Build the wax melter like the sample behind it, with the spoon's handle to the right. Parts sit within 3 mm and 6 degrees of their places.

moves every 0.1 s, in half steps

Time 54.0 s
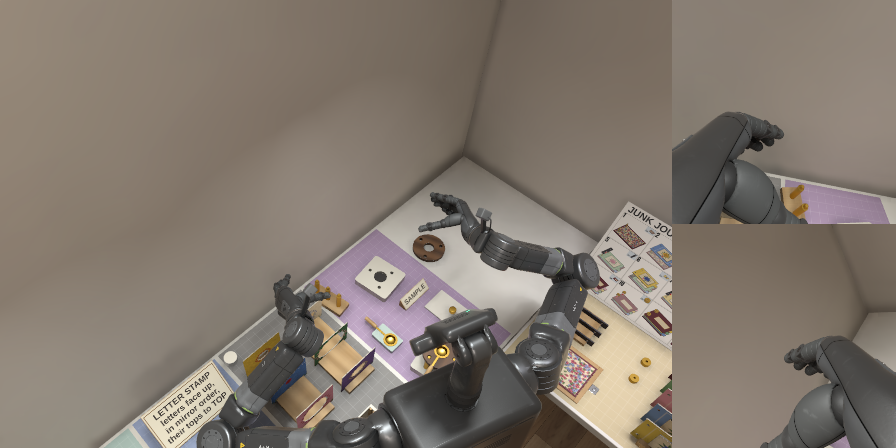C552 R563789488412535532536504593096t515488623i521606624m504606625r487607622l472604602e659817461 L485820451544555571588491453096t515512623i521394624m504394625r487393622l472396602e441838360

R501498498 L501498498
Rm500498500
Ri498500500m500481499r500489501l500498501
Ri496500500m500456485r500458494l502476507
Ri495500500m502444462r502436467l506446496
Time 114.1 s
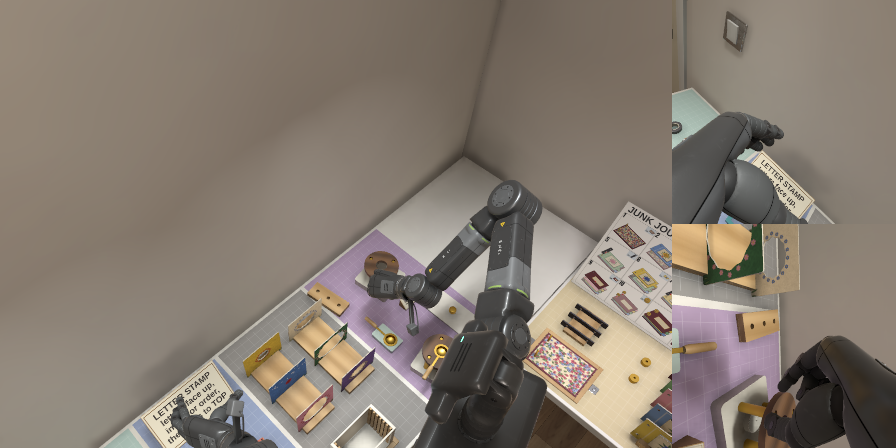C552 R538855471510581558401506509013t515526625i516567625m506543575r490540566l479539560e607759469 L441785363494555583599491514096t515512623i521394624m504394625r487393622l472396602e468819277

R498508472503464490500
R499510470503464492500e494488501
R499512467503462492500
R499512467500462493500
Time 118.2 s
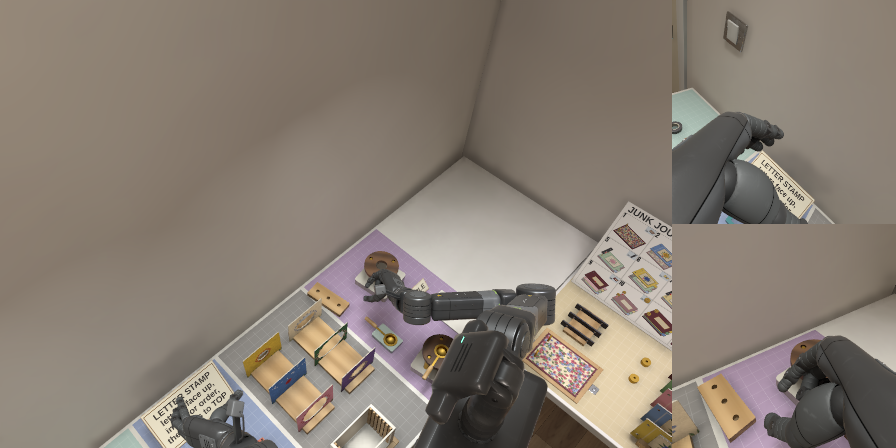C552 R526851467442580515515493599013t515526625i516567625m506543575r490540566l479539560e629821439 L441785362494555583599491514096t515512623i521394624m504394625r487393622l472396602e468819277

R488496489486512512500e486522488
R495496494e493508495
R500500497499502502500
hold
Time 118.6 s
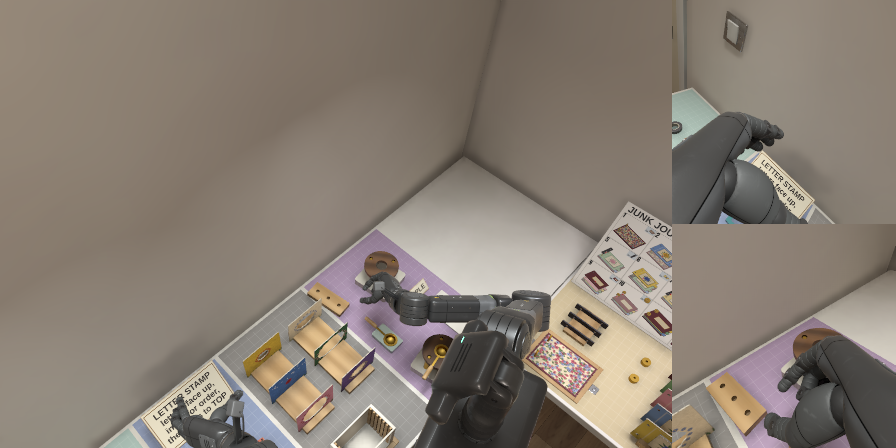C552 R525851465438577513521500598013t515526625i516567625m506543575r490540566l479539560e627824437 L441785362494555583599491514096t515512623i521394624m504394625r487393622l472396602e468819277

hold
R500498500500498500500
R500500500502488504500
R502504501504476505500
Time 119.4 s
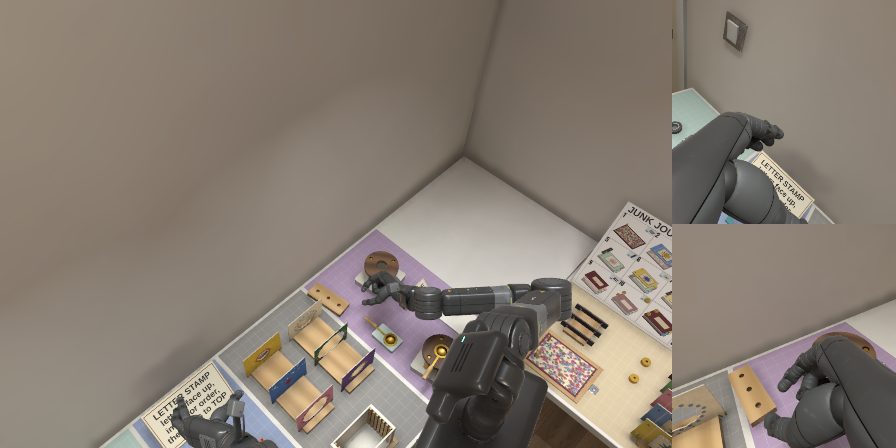C552 R525853465431572497492498600013t515526625i516567625m506543575r490540566l479539560e638811440 L441785362494555583599491514096t515512623i521394624m504394625r487393622l472396602e469819277

R502506501505464511500
R502506501505464511500
R502506501503464510500
R500508500503462510500
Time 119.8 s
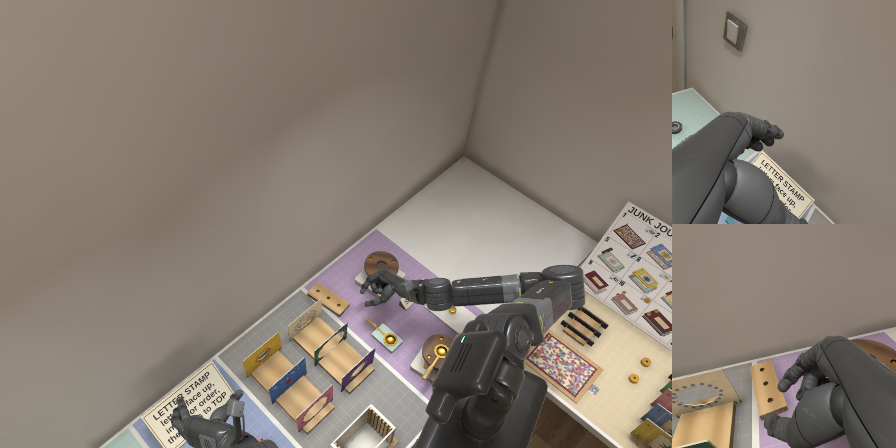C552 R526854465429568480467493594013t515526625i516567625m506543575r490540566l479539560e643802442 L441785362494555583599491514096t515512623i521394624m504394625r487393622l472396602e468819277

R500506500506462509500
R500506500506464509500
R500506500504462508500
R497506500503462507500
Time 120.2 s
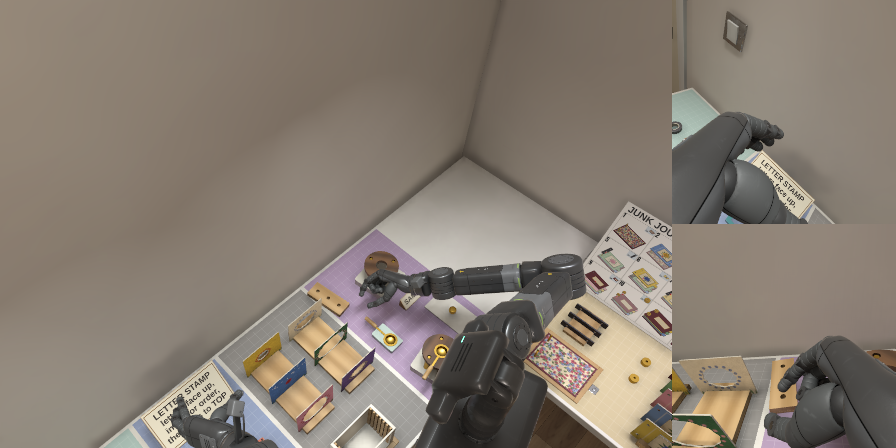C552 R526856464433564463443487581013t515526625i516567625m506543575r490540566l479539560e641796446 L441785362494555583599491514096t515512623i521394624m504394625r487393622l472396602e468819277

R497506500504462505500
R498506499507462505500
R498506499507464505500
R498506499506462502500e466494527
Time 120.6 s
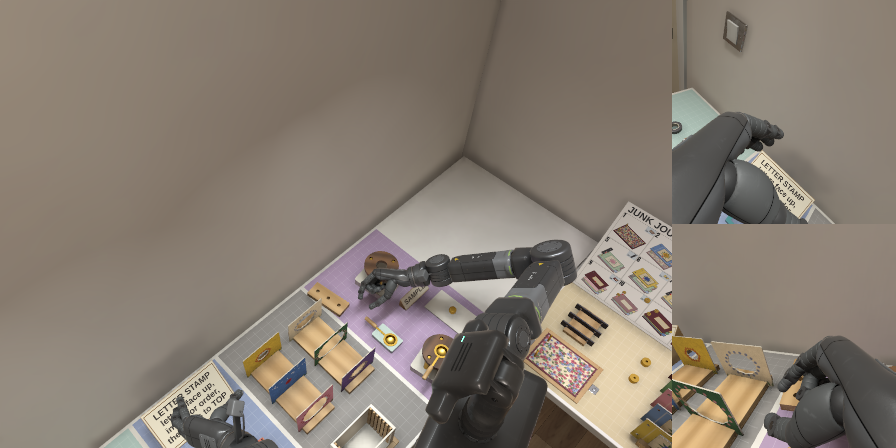C552 R527858464443563448424482562013t515526625i516567625m506543575r490540566l479539560e635793453 L441785363494555583599491514096t515512623i521394624m504394625r487393622l472396602e468819277

R498504499506462502500
R498504499507462500500
R498506499506464499500
R496504499507464497500
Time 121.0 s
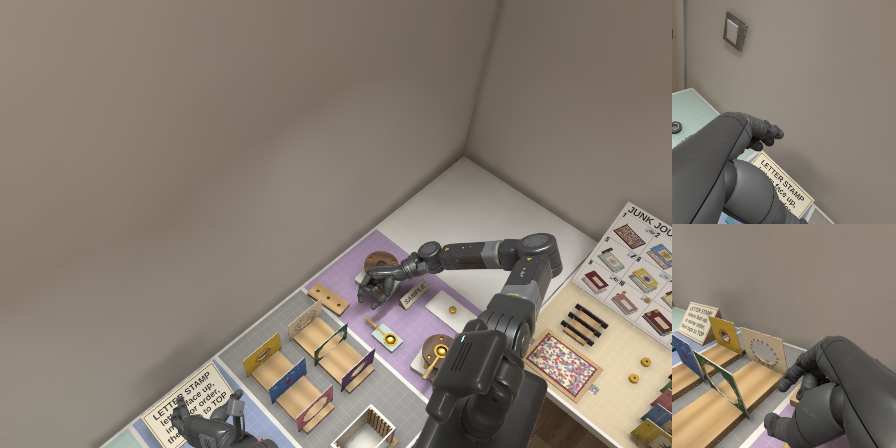C552 R527859464458566437410479538013t515526625i516567625m506543575r490540566l479539560e628794457 L441785363494555583599491514096t515512623i521394624m504394625r487393622l472396602e469819277

R497504498508462499500
R497504498508462499500
R496504495510464497500
R496504495511464495500
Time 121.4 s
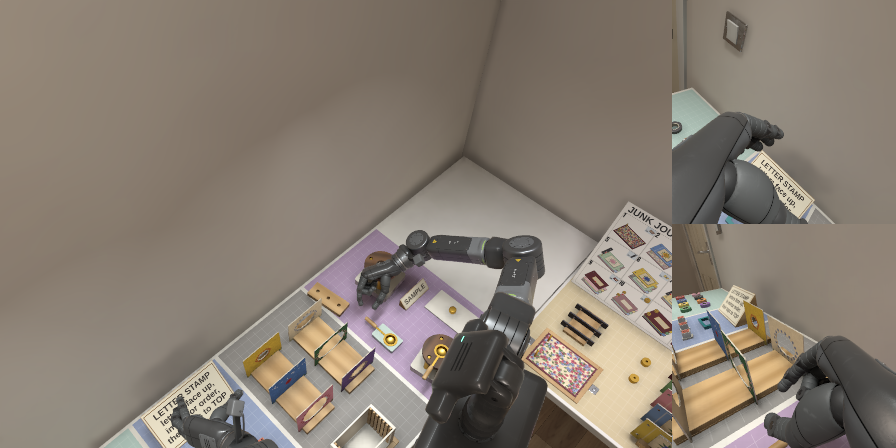C552 R527861463478570432403479510013t515526625i516567625m506543575r490540566l479539560e620799459 L441785363494555583599491514096t515512623i521394624m504394625r487393622l472396602e469819277

R496502495511464495500
R496502495509464494500
R496504495512464494500
R496504495512464494500
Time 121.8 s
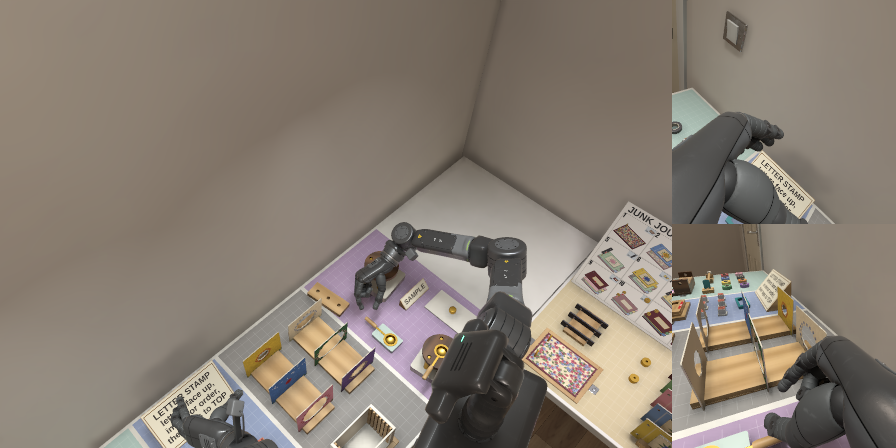C552 R528862463498576435403483483013t515526625i516567625m506543575r490540566l479539560e611803461 L441785363494555583599491514096t515512623i521394624m504394625r487393622l472396602e469819277

R496504495512464494500
R497504493512464494500
R497504493512464494500
R499504494510466493500
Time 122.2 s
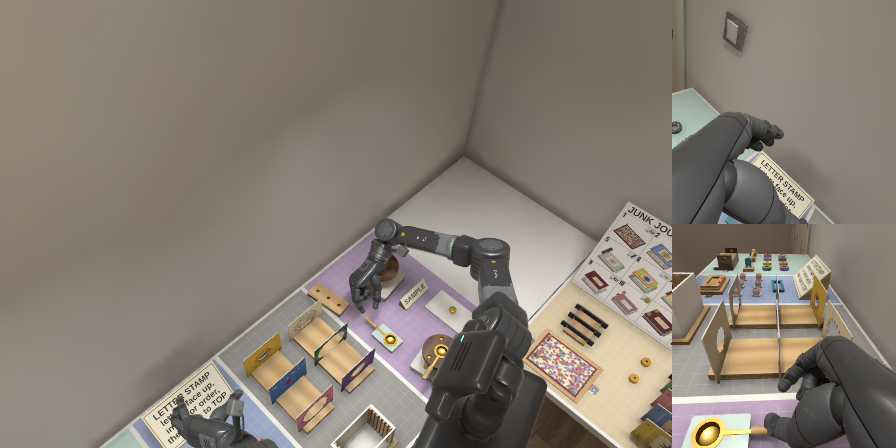C552 R528864462518581444410490457013t515526625i516567625m506543575r490540566l479539560e601806463 L440785363494555583599491514096t515512623i521394624m504394625r487393622l472396602e469819277

R497504493509468494500
R500506493511470495500
R500508493511472495500
R501510491508474496500
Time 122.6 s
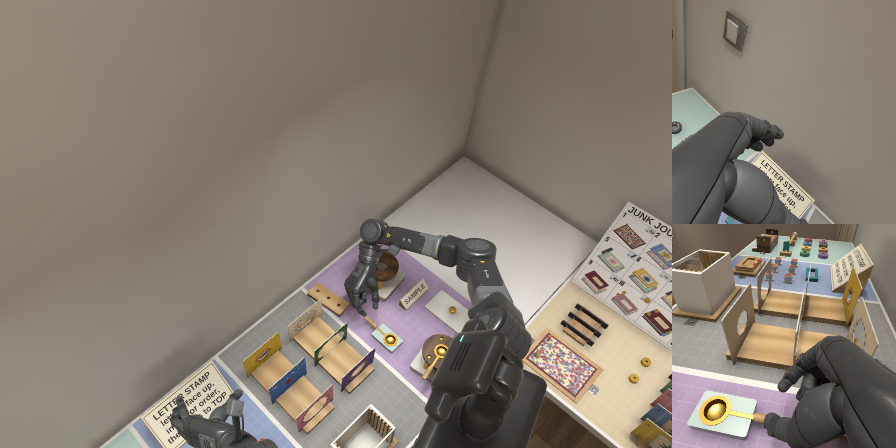C552 R528866462533583455422497437013t515526625i516567625m506543575r490540566l479539560e592807463 L440785363494555583599491514096t515512623i521394624m504394625r487393622l472396602e469819277

R504518491505482496500
R505526489504488498500
R506518492
R503506495
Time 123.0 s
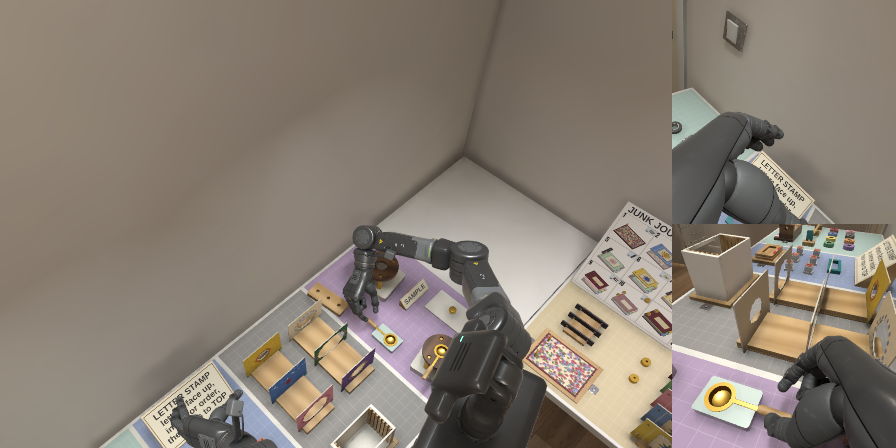C552 R529870460539584461429500430013t515526625i516567625m506543575r490540566l479539560e589808462 L440785363494555583599491514096t515512623i521394624m504394625r487393622l472396602e469819277

hold
hold
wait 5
R506516492
R512534486
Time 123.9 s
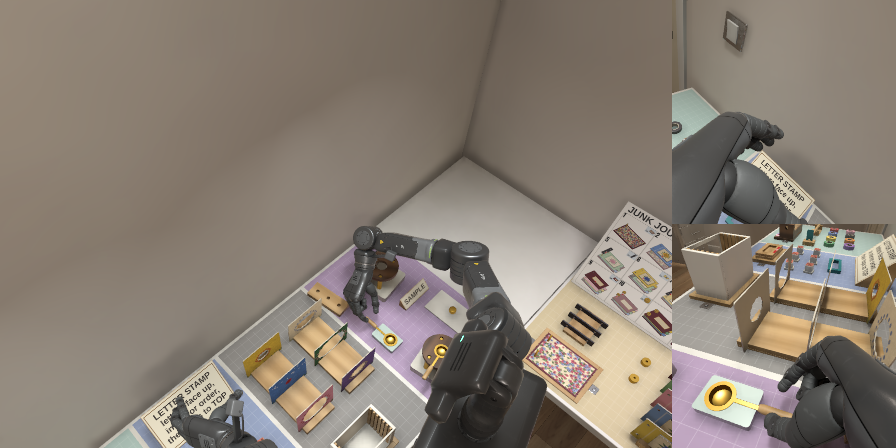C552 R530872460538584461429500430013t515526625i516567625m506543575r490540566l479539560e589809462 L440785363494555583599491514096t515512623i521394624m504394625r487393622l472396602e469819277

R512540486
R507532490t500504500i500499500
R505518493t500506500i500497500
R503508495
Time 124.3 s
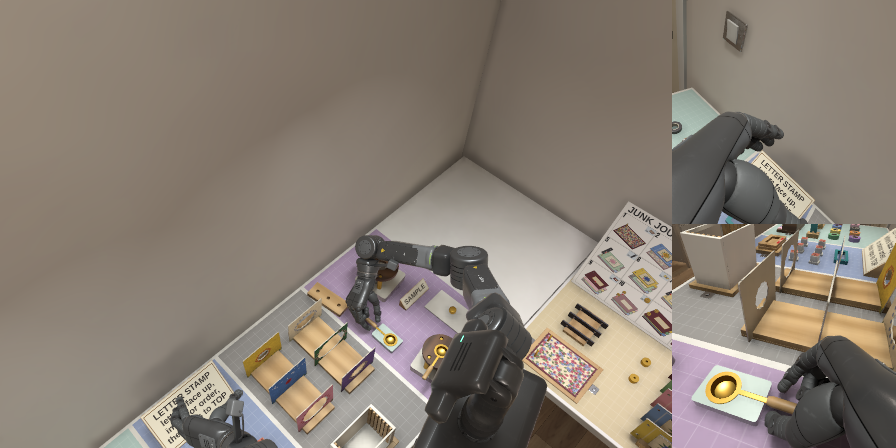C552 R532879458538584461429500430010t515529625i516566625m506543575r490540566l479539560e589812461 L440785363494555583599491514096t515512623i521394624m504394625r487393622l472396602e469819277

Rt500505500i500497500
R501498498t500505500i500496500
Rt500505500
Rt500505500i500496500
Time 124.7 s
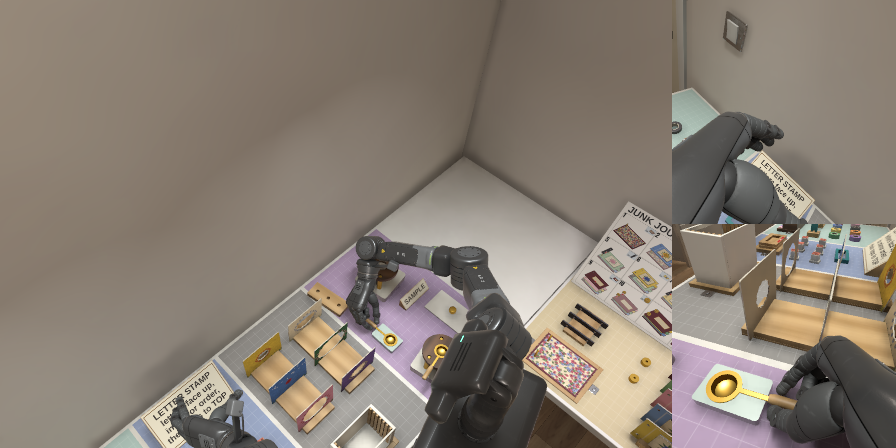C552 R532879458538584461429500430002t515535625i516562625m506543575r490540566l479539560e590812460 L440785363494555583599491514096t515512623i521394624m504394625r487393622l472396602e469819277

Rt499505500i500496501
Rt500502499i500499500
R501496498t501506498i501495498m500500498r500500499l500501499
R501482498t501510496i501490496m500500497r500500497l500500497
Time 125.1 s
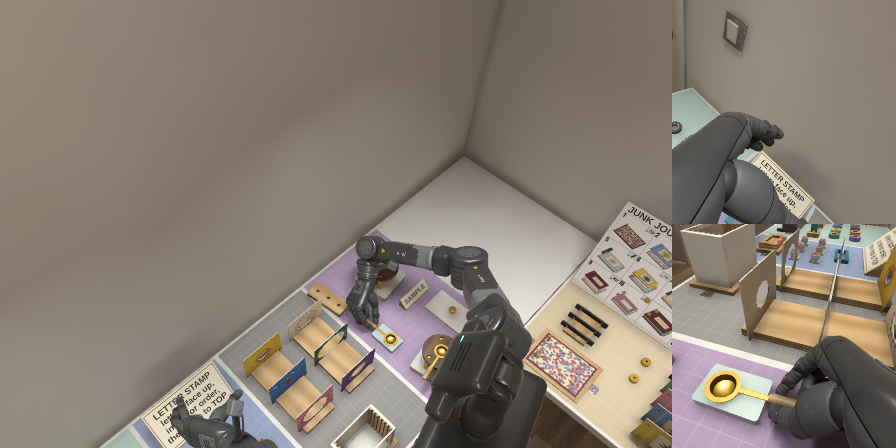C552 R532879458538584461429500430000t515537625i516561626m506544574r490540566l479539560e590812461 L440785363494555583599491514096t515512623i521394624m504394625r487393622l472396602e469819277

R500466500t501511496i502489496l501500497
R503450507500506500500t501512496i502489496m500500497r500500497l501500497
R507444515500514500500m500500497r500500497l501501497
R514450529500524500500m500500497r500500497
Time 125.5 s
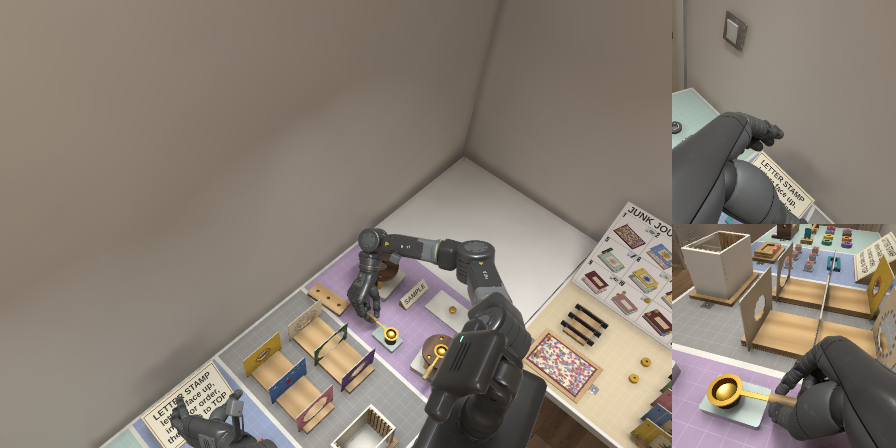C552 R532870460537584460426500433000t515538624i516560625m506544571r490540562l479539556e594807463 L440785363494555583599491514096t515512623i521394624m504394625r487393622l472396602e469819277

R515460540500532500500m500500497r500500497l500500498
R519466546498536499500m500500497r500500497l500500498
R519466546500538500500
R519468546500538500500m500500497r500501497l500501498
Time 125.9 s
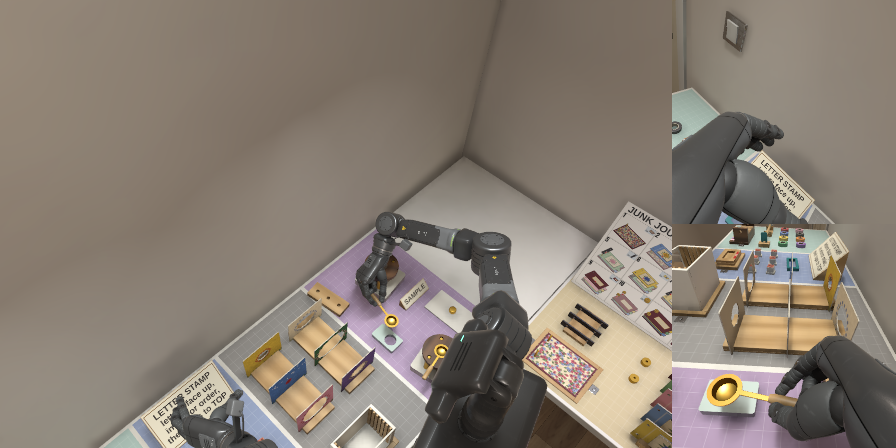C552 R535863469525584452411500454000t515538624i516560625m506544567r490540559l479540553e603801464 L440785363494555583599491514096t515512623i521394624m504394625r487393622l472396602e469819277

R518468544500536500500
R518468544500536500500
R519470543500538500500m500501497r499501499l500501499
R519474546500538500500
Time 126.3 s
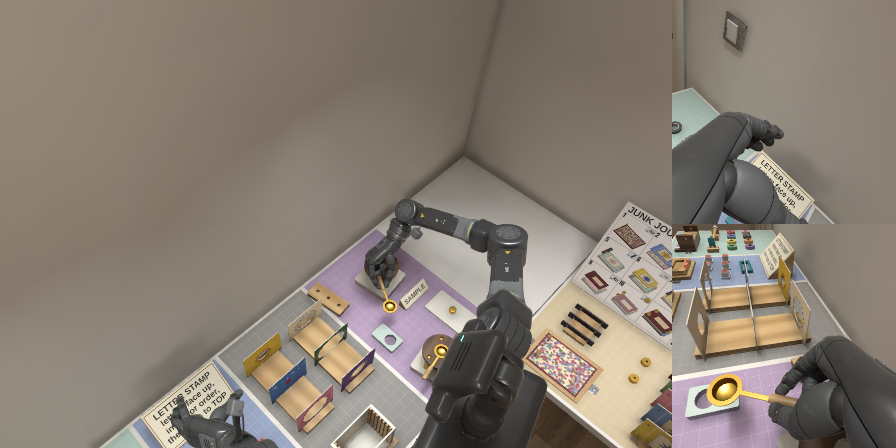C552 R539857479511584446402500480000t515538624i516560625m507544565r490541557l479541552e612794465 L441785363494555583599491514096t515512623i521394624m504394625r487393622l472396602e469819277

R519478543500536500500
R518478544500536500500r500502499
R519480543500536500500
R519484543502536501500
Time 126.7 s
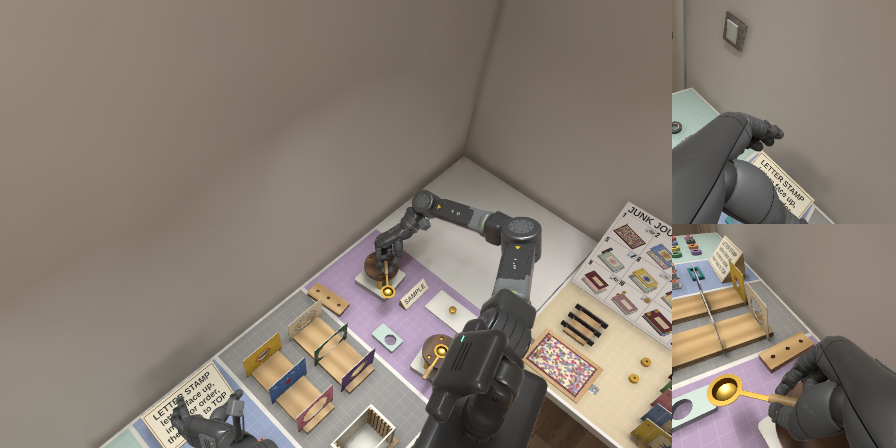C552 R542853488497583445400500507000t515538624i516560625m507545563r490543556l478541551e618786464 L441785363494555583599491514096t515512623i521394624m504394625r487393622l472396602e469819276

R519486543500538500500
R519488543500538500500
R519490543500538500500
R517492542500536500500
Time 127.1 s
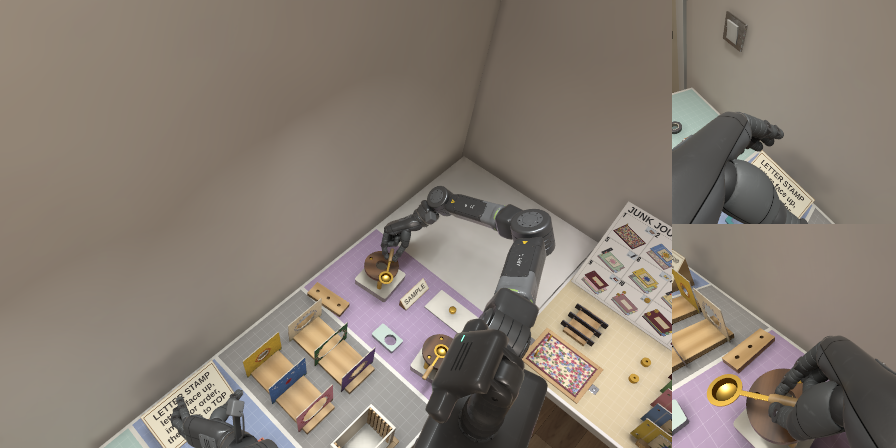C552 R546850498481583448406500534000t515538624i516560625m507545563r490543556l478541551e622778464 L441785363494555583599491514096t515512623i521394624m504394625r487393622l472396602e469819276

R517492542500536500500
R517492542501536498500
R517494542501536498500
R514506535500532500500
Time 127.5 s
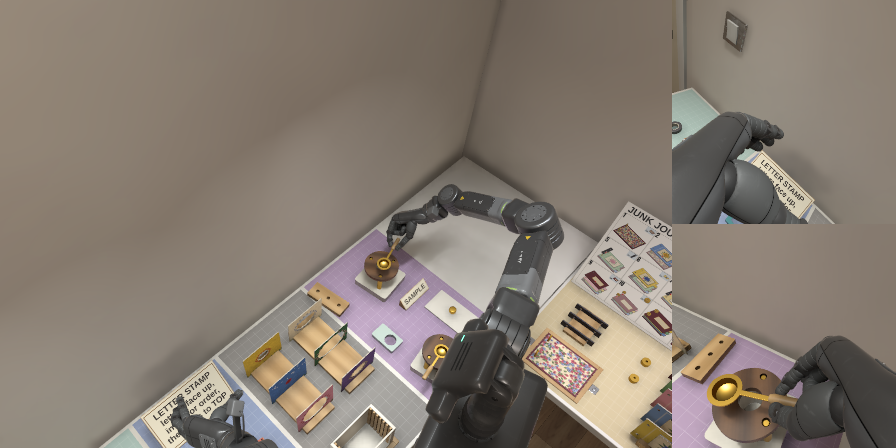C552 R549849508469584455418501557000t515538624i516560625m507545563r490543556l478541551e624772463 L441785363494555583599491514096t515512623i521394624m504394625r487393622l472396602e469819276

R513520526500524500500
R507530515500514500500
R501532506
R498522499t502511497
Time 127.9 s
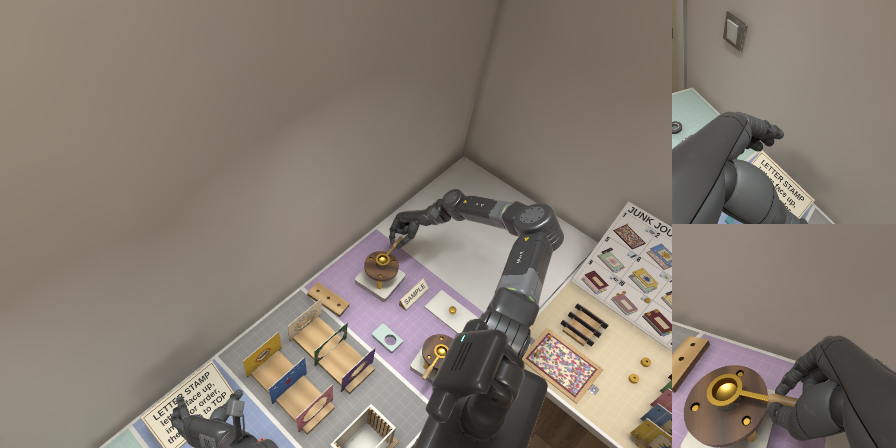C552 R550855512463583458426501567000t515538624i516560625m507545563r490543556l478541551e624775463 L441785363494555583599491514096t515512623i521394624m504394625r487393622l472396602e469819276

R498506496503500500500
hold
R500496497
R498498499500498500500
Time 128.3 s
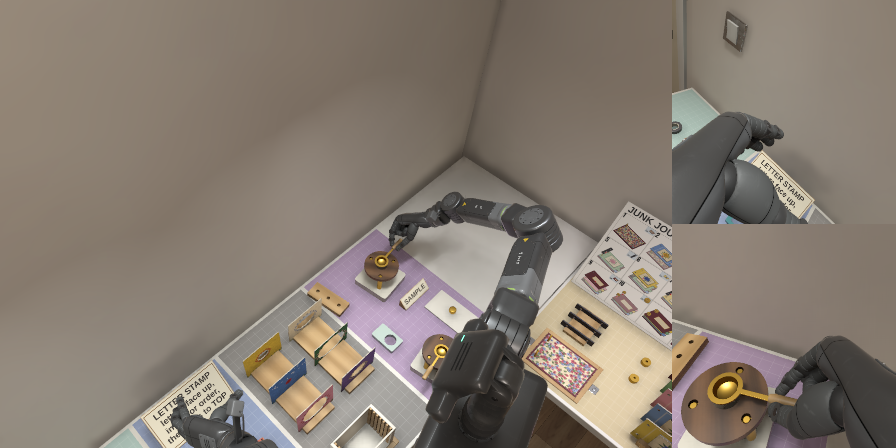C552 R550856512464584459426500567000t516538625i516560625m507545563r490543556l478541551e624775463 L441785363494555583599491514096t515512623i521394624m504394625r487393622l472396602e469819276

R498498499497496500500
R498500499494494501500
R500502500494494501500
R500506497
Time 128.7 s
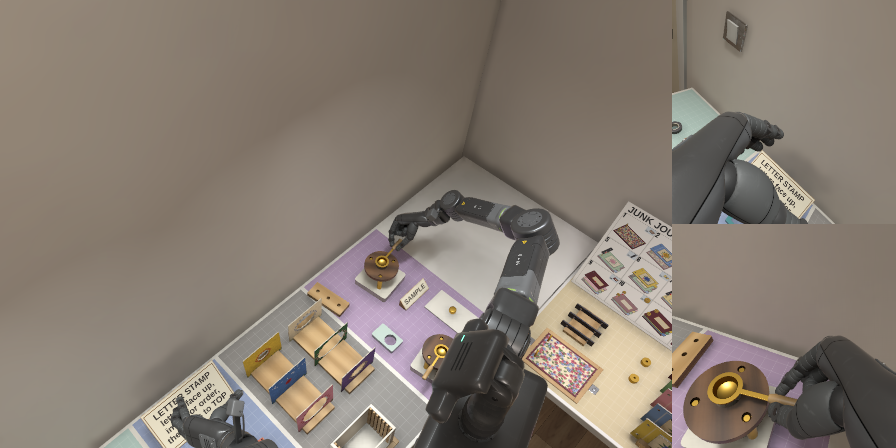C552 R550857512465582455423502564000t516538625i516560625m507545563r490543556l478541551e623779463 L441785363494555583599491514096t515512623i521394624m504394625r487393622l472396602e469819276

R500508497
R500508497
R500506497
R500506497
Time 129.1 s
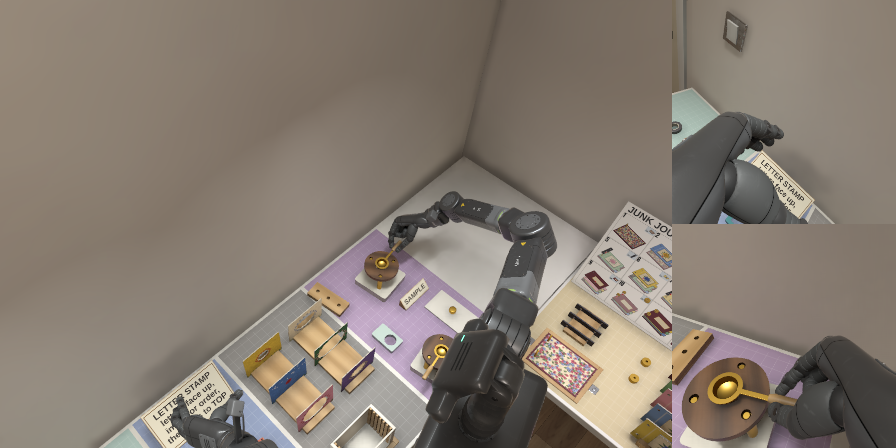C552 R550859512465582455423502564000t516538625i516560625m507545563r490543556l478541551e622781463 L441785363494555583599491514096t515512623i521394624m504394625r487393622l472396602e469819276

R501506498
R498506499
hold
hold
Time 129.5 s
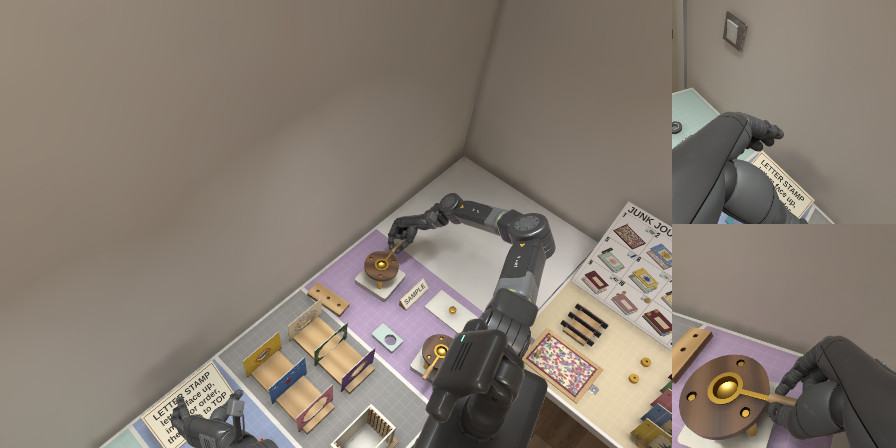C552 R550861512465582455423502564000t516538625i516560625m507545563r490543556l478541551e622783463 L441785363494555583599491514096t515512623i521394624m504394625r487393622l472396602e469819276

hold
Rt501506498i500495498
R501498498t499500500i500499500
Rt500499500i500501500
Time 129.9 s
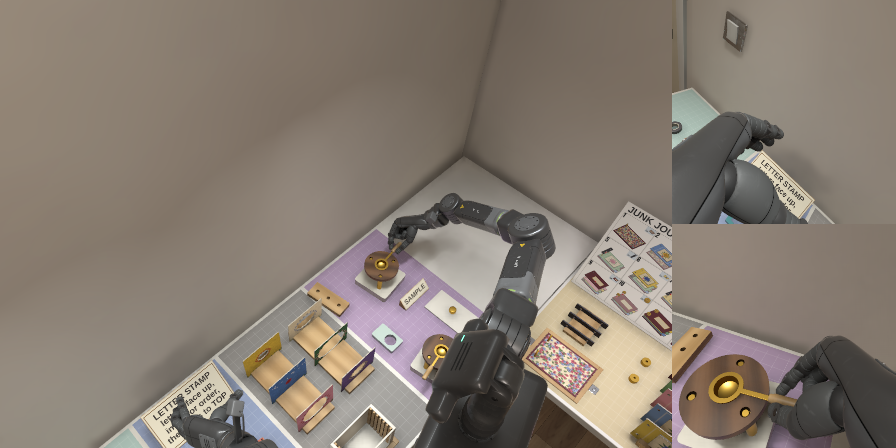C552 R550861512465582455423502564001t515537625i516561625m507545563r490543556l478541551e622782463 L441785363494555583599491514096t515512623i521394624m504394625r487393622l472396602e469819276

Rt500498500i500501500
Rt500498500i500502500
Rt500497500i500503500
Rt500493500i500505500m500499504r500499504l500499502
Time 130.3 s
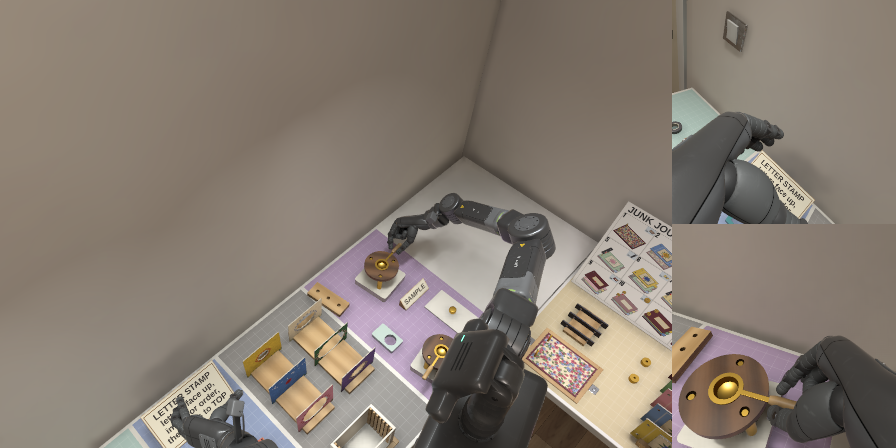C552 R550861512465582455423502564005t515534625i516563625m507545563r490543556l478541551e622782463 L441785363494555583599491514096t515512623i521394624m504394625r487393622l472396602e469819276

Ri499503500l500498505
Ri499501500m500498508r500498507
Rm500498505r500500504
R498482496m500500506r500501503l501500502
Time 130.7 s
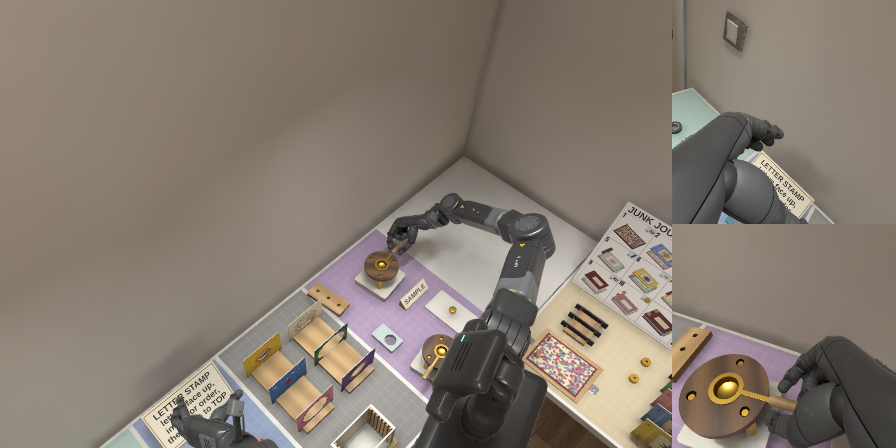C552 R550860512465582455423502564010t515529625i515566625m507542570r490541563l478539556e622782463 L441785363494555583599491514096t515512623i521394624m504394625r487393622l472396602e469819276

R496454495500502500500r500500502
R482438484502508501500m500501504l500500502
R459448461500520503500l500500502
R440466440498528503500r500499501
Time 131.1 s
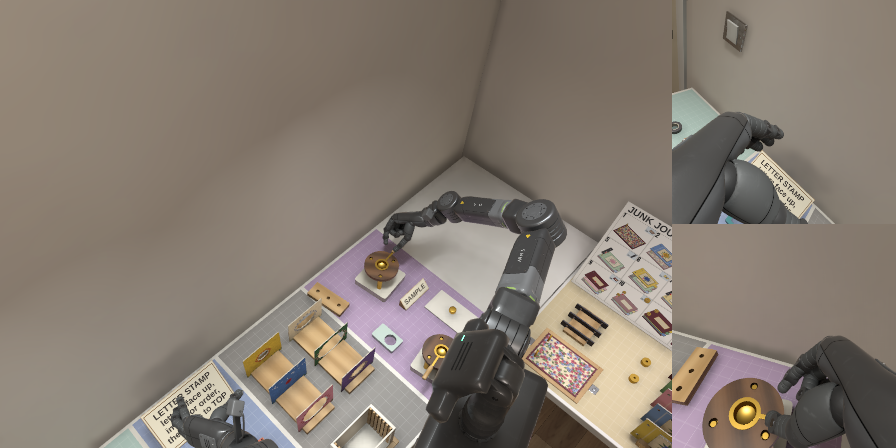C552 R544850507460582459430501571010t515529625i515565625m507543574r490541564l478539558e624770463 L441785363494555583599491514096t515512623i521394624m504394625r487393622l472396602e469819276

R431476431497534505500r500499501
R431482429498534506500r500499501l501500501
R428482429498536506500r500500501
R425482429498536506500r500500501
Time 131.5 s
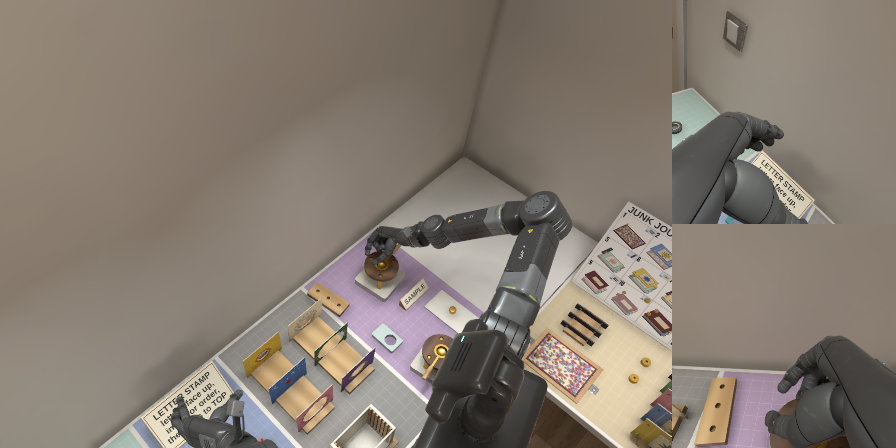C552 R529846492447579469450500587010t515529625i515565625m507543574r490540565l479539559e624762463 L441785363494555583599491514096t515512623i521394624m504394625r487393622l472396602e469819276

R425482429498534506500
R428484429498534506500
R435486436499532504500e502610497
R445486446499528504500e499620492
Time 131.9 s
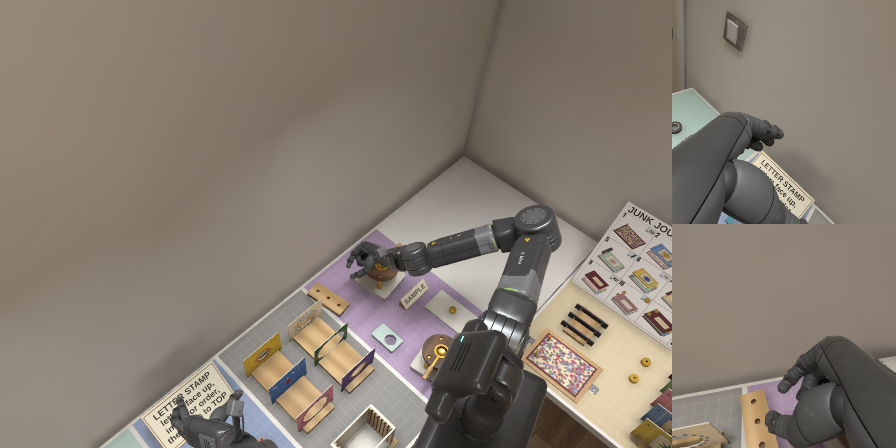C552 R514843478438576482472500596010t515529625i515565625m507543574r490540566l479539560e624775463 L441785363494555583599491514096t515512623i521394624m504394625r487393622l472396602e469819277

R455486456499520504500e490602490
R474494471499514502500
hold
R497498498
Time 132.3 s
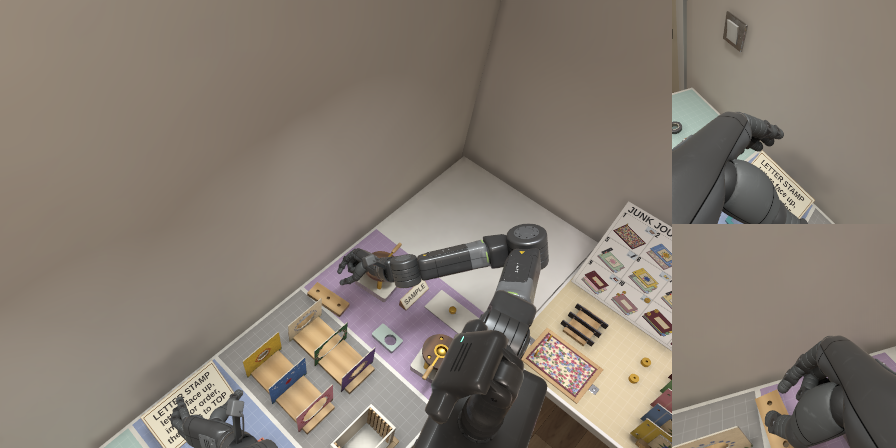C552 R509842474436576487480500598010t515529625i515565625m507543574r490540566l479539560e622790462 L441785363494555583599491514096t515512623i521394624m504394625r487393622l472396602e468819277

hold
hold
hold
hold
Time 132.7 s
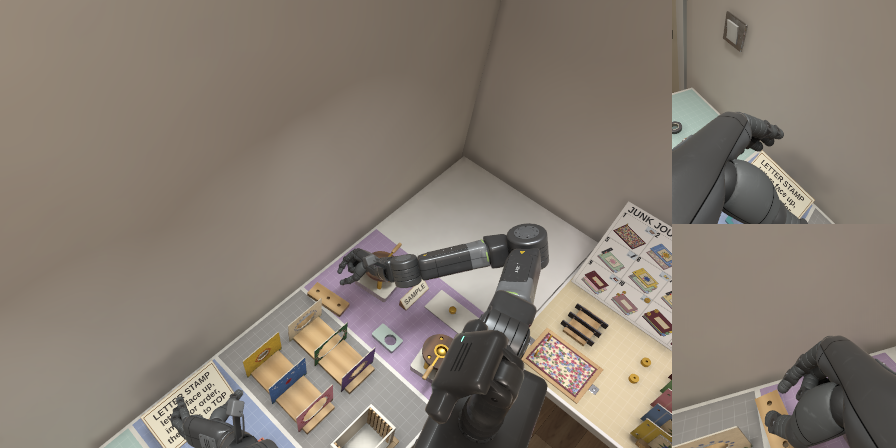C552 R509842474436576487480500598010t515529625i515565625m507543574r490540566l479539560e622790462 L441785363494555583599491514096t515512623i521394624m504394625r487393622l472396602e468819277

hold
hold
hold
hold
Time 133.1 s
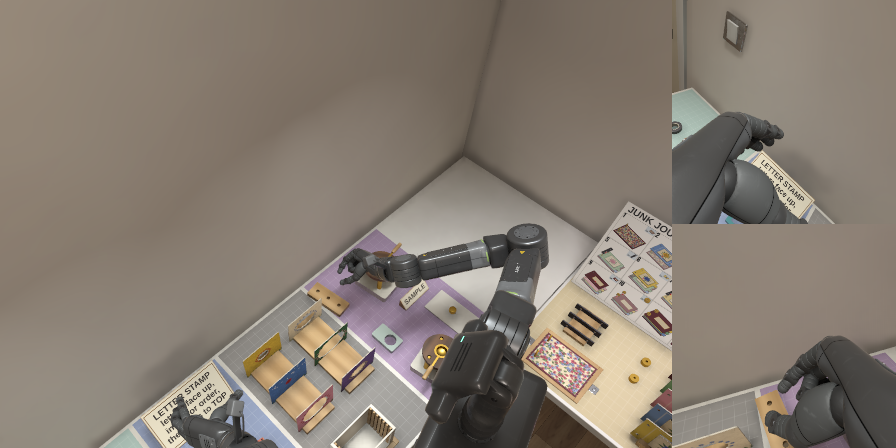C552 R509842474436576487480500598010t515529625i515565625m507543574r490540566l479539560e622790462 L441785363494555583599491514096t515512623i521394624m504394625r487393622l472396602e468819277

done
